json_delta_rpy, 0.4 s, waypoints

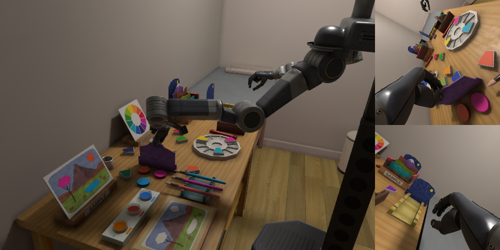R 530 -340 153, 48 12 -87, 84 22 49, 13, tips 15 33 125, 24 61 125, 7 61 125, -10 41 66, -21 39 60. L 552 502 116, 38 3 -92, -24 97 -7, 6, tips 15 -37 125, 24 -57 125, 6 -59 125, -10 -40 66, -21 -39 59. Base. Camera -83 1232 621, 51 -76 -41, -82 -58 4

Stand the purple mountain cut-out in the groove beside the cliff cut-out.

{"right": {"position": {"x": 0.0, "y": -0.1, "z": 0.0}, "thumb": {"thumb_x": 0.4, "thumb_y": -0.2, "thumb_z": -0.2}, "index": {"index_x": -0.3, "index_y": 0.6, "index_z": 0.1}, "middle": {"middle_x": -0.1, "middle_y": 0.9, "middle_z": 0.6}, "little": {"little_x": -0.6, "little_y": 0.1, "little_z": -0.5}}, "left": {"position": {"x": 0.0, "y": 0.0, "z": 0.3}, "grip": 0.00, "thumb": {"thumb_x": 0.0, "thumb_y": -6.0, "thumb_z": 0.0}, "index": {"index_x": 0.0, "index_y": 6.5, "index_z": 0.0}, "middle": {"middle_x": 0.0, "middle_y": 5.4, "middle_z": 0.0}, "ring": {"ring_x": -0.1, "ring_y": 0.1, "ring_z": 0.0}, "little": {"little_x": 0.3, "little_y": 0.0, "little_z": 0.0}}, "base": {"forward": 0.1, "left": 0.0, "turn_left": 0.0}}
